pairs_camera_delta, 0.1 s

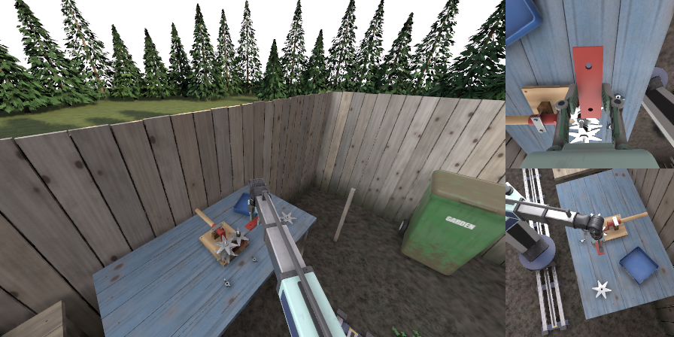R 17 285 934, 0 88 48, 73 33 -60, 39. Base. Camera 840, 0 -88 -48

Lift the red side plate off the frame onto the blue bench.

position x=+52 y=+13 z=+51 rotation rx=+0.2 ry=+0.1 rz=-0.1 grip=-9 | base forward=+0 left=+0 turn_left=+0.0
